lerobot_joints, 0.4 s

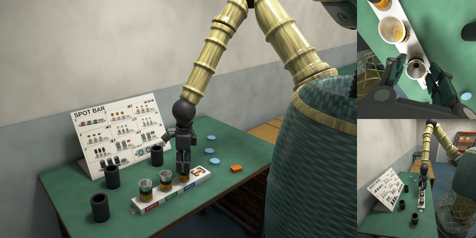R joints 141 19 24 131 -64 -33 43, 546 -135 903, 0 0 -100, 42 -91 0, 58. Torso joints 618. Base. Camera 111 634 1496, 47 -78 -41, -86 -51 0
{"j1.pos": 140.7, "j2.pos": 19.0, "j3.pos": 24.1, "j4.pos": 130.9, "j5.pos": -64.1, "j6.pos": -33.0, "j7.pos": 43.3, "grip.pos": 52, "t1.pos": 617.7, "forward.pos": 0.0, "left.pos": 0.0, "turn_left.pos": 0.0}

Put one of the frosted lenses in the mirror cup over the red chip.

{"j1.pos": 143.3, "j2.pos": 22.3, "j3.pos": 24.8, "j4.pos": 131.0, "j5.pos": -61.6, "j6.pos": -36.8, "j7.pos": 39.9, "grip.pos": 59, "t1.pos": 617.3, "forward.pos": 0.0, "left.pos": 0.0, "turn_left.pos": 0.0}
